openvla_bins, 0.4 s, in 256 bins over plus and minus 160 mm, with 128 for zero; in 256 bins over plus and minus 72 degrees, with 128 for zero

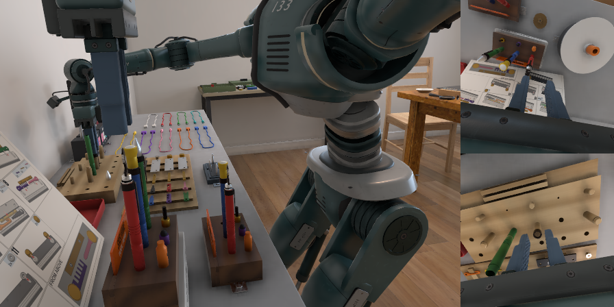R -380 -16 956, 5 95 31, -20 -30 93, 26. L -109 -35 333, 3 95 32, 16 31 -94, 27. Base. Camera 354, -5 -95 -30

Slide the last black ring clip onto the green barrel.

128 136 130 128 128 128 60 128 128 128 128 128 128 62 128 128 128
